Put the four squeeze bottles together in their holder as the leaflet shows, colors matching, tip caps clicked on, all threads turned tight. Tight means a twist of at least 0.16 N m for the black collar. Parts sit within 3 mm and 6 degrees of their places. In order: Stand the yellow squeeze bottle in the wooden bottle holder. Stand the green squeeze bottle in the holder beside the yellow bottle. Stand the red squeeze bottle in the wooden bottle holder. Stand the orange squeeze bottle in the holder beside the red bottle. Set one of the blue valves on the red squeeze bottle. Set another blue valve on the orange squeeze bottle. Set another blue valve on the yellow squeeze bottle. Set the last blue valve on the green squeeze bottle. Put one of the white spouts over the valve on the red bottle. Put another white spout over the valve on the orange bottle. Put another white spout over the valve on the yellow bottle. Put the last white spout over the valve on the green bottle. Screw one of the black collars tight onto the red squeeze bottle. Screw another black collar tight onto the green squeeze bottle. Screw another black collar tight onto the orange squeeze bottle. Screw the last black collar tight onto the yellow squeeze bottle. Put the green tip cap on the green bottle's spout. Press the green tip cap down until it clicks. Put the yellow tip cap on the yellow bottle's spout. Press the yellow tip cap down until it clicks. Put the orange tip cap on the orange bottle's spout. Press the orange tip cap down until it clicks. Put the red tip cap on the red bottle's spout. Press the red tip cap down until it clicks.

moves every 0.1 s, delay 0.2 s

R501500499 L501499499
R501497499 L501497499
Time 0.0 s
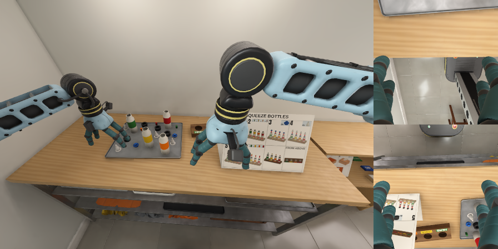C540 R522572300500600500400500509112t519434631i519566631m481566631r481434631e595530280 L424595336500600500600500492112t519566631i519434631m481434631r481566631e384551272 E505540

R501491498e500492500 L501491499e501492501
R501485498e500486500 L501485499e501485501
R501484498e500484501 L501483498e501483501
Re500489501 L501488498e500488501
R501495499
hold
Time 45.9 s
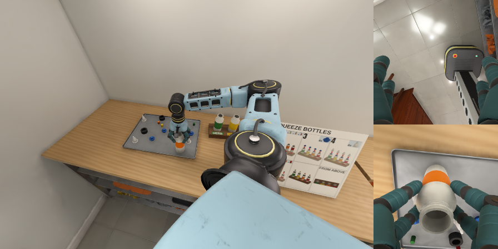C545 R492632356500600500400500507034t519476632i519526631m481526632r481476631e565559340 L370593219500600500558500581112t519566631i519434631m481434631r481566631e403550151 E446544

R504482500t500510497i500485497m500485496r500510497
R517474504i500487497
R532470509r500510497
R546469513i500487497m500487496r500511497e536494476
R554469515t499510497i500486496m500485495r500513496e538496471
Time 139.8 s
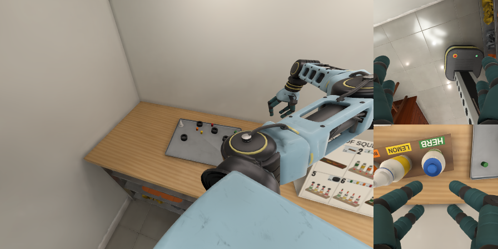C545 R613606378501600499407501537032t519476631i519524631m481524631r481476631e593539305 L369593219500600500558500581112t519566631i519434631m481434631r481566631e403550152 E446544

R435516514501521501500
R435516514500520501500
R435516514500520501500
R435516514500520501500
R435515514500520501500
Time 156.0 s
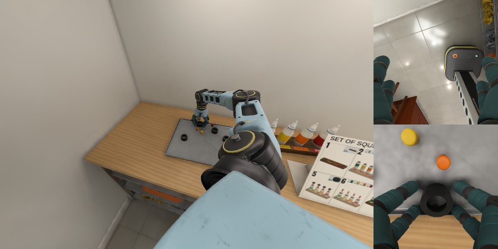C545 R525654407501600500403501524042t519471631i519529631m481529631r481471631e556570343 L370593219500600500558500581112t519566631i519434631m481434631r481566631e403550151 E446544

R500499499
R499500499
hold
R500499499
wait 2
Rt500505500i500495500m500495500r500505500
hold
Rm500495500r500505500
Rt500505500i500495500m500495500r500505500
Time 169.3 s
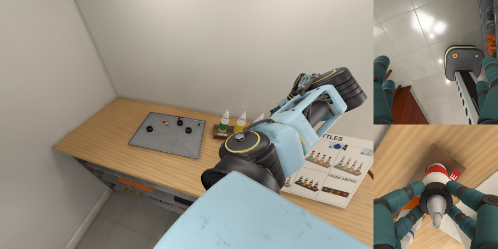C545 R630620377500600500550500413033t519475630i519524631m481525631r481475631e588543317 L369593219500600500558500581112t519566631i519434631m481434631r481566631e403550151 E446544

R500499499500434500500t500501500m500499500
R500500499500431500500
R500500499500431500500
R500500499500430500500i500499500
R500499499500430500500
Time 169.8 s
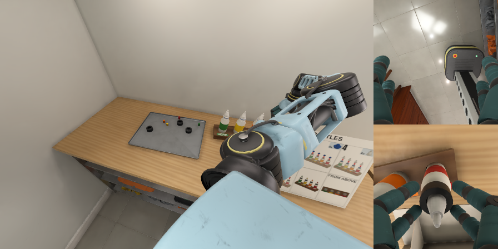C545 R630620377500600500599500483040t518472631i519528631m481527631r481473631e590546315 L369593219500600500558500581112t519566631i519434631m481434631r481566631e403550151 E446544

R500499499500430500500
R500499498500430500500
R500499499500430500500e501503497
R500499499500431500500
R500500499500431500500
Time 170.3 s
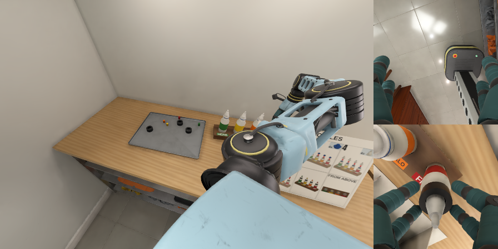C545 R630620377500600500565500576039t518472631i519527631m481527631r481473631e591548313 L369593219500600500558500581112t519566631i519434631m481434631r481566631e403550151 E446544

R500500499500431500500
R501500498500430500500
R500499499500430500500
R500499499500430500500
R500499499500430500500e500502500
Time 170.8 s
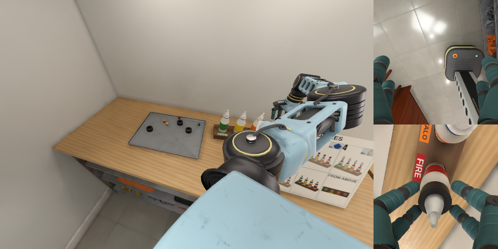C545 R630620377500600500470500595039t518472631i519527631m481527631r481473631e592550312 L369593219500600500558500581112t519566631i519434631m481434631r481566631e403550151 E446544

R500499499500430500500
R500499499500430499500
R500499499500430499500
R500500498500430500500
R500499498500431500500
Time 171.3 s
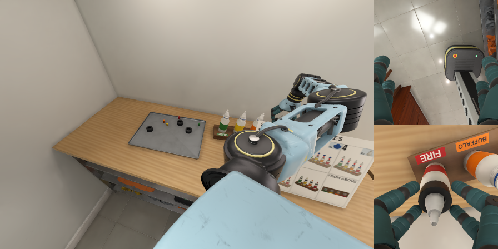C545 R630620377500600500403500523039t518472631i519527631m481527631r481473631e593552312 L369593219500600500558500581112t519566631i519434631m481434631r481566631e403550151 E446544

R500500499500431500500
R501499499500434499500
R500499499500451499500
R500499499500472500500
R500499499500488500500
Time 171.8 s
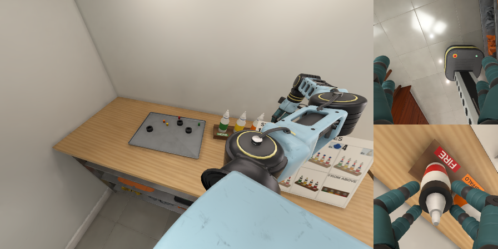C545 R630620377500600500428500431039t518472631i519527631m481527631r481473631e593554311 L369593219500600500558500581112t519566631i519434631m481434631r481566631e403550151 E446544

hold
hold
hold
Rt500504500i500495500m500496500r500504500
hold
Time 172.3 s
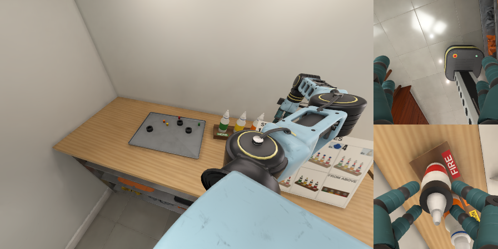C545 R630620378500600500440500420039t518473631i519527631m481527631r481473631e593554311 L369593219500600500558500581112t519566631i519434631m481434631r481566631e403550151 E446544

R500500498500501500500t500504500m500496500r500504500
Rt500504500i500495500m500496500r500504500
R500499499500500500500t500504500i500495500m500496500r500504500
R500499499t500504500m500496500r500504500
R500500499t500499500i500501500m500496500r500499500
R500501499t500501500i500498499m500499500r500501500
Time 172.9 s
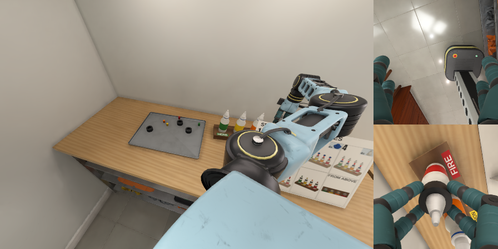C545 R630620377500600500440500420027t518478631i519521631m481521631r481478631e593554311 L369593219500600500558500581112t519566631i519434631m481434631r481566631e403550151 E446544

R500502499t500508497i500486495m500488496r500513496
R500503499t500517494i500475490m500478491r500525490
Rt500515495i500477491r500523491
R501503499t500514495i500477491m500479491r500522491
R501504499500503500500t500516494i500474488m500476489r500524489
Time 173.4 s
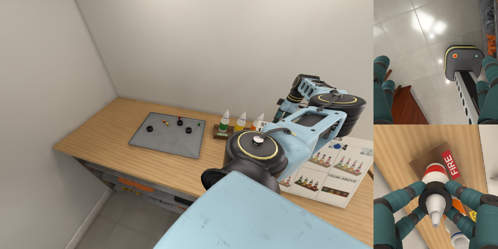C545 R630620378500600500440500420022t519481630i519519630m481518630r481481630e593554312 L369593219500600500558500581112t519566631i519434631m481434631r481566631e403550152 E446544

R501504500500514500500t500518493i500471486m500473487r500527487
R501504500500529500500t500519492i500470485m500472486r500528486
R501503500500546500500
R501503500500559500500
R501504500500567500500
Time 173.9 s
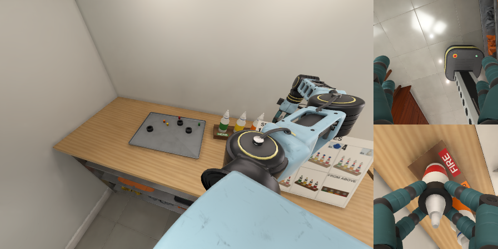C545 R630620378500600500421500439020t519482630i519518630m481517630r481482630e593555312 L369594219500600500558500581112t519566631i519434631m481434631r481566631e403550152 E446544

R501504499500570500500
R501503499500570500500
R501503500500570500500
R501503500500571501500
R501504500500571500500
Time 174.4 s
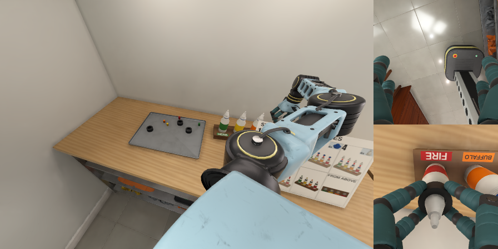C545 R630621378500600500405500532020t520482630i519518630m481517630r481482630e593554312 L369594219500600500558500581112t519566631i519434631m481434631r481566631e403550152 E446544

R501504499500571500500
R501503499500570500500
R501503500500571500500
R501504500500571500500
R501504500500571500500
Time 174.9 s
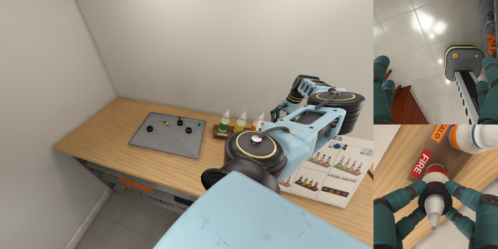C545 R630621378500600500479500598020t520482630i519518630m481517630r481482630e593553312 L369594219500600500558500581112t519566631i519434631m481434631r481566631e403550152 E446544

R500503499500570500500
R500503499500570501500
R501504500500570501500
R501504500500571500500
R500504500500571500500
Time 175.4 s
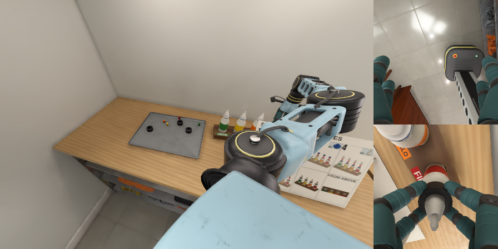C545 R630621378500600500572500569020t520482629i519518630m481517630r481482630e593552313 L369593219500600500558500581112t519566631i519434631m481434631r481566631e403550152 E446544

R500503500500571500500
R500503500500570500500
R501504500500570500500
R500504500500570500500
R500504500500571501500t499518493i501471485m501473486r501528486
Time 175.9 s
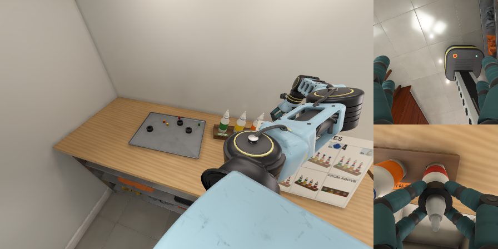C545 R630621378500600500597500474020t520482629i519518630m481517630r481482630e592551313 L369593219500600500558500581112t519566631i519434631m481434631r481566631e403550152 E446544

R500504500500571501500i501471485m501473486r501528486
R500504500500571501500i501471485m501473486r501528486
R501504500500570500500i501471486m501473486r501528486
R501503500500565500500i501471486m501473486r501528486
R501504501500558500500i501471486m501473486r501528486
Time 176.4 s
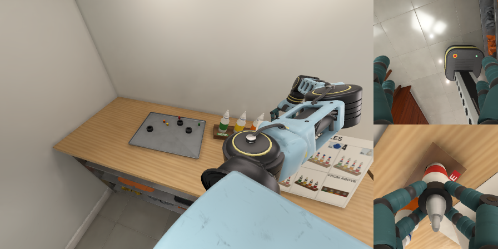C545 R630621378500600500528500404020t519482630i519518630m481517630r481482630e592549314 L369593219500600500558500581112t519566631i519434631m481434631r481566631e403550152 E446544

R501504500500539500500i501471486m501473486r502528486
R501503500500521500500i502471486m502473486r502528486
Ri502471486m502473486r502528486
Ri502471486m502473486r502528486
Ri502471486m502473486r502528486
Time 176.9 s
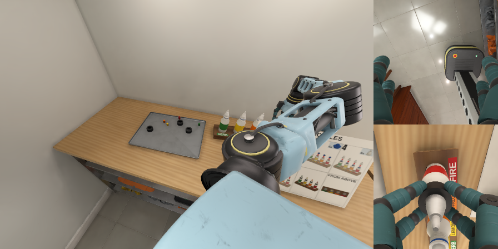C545 R630621378500600501475501403020t519482630i519518630m481517630r481482630e591548314 L369594219500600500558500581112t519566631i519434631m481434631r481566631e403550152 E446544

Ri502471486m502473486r502528486
R501500500t499509497i501485494m501486494r501515494
R501498500t500499500i500500499m500501500r500501500
Rt500498500i500502500m500502500r500498500
R500498499t500496500i500503500m500504500r500496500
R500498498500493500500t500496500i500503500r500496500
R500499498500479500500m500503500
